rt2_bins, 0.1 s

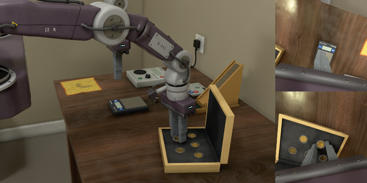R 580 -63 41, 10 2 -100, -23 97 0, 28. L 461 211 155, 0 0 -100, -6 100 0, 0. Camera 165 -847 599, 30 86 -42, 94 -33 1

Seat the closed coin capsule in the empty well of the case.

0 128 128 127 128 128 128 201 128 128 128 128 128 128 255
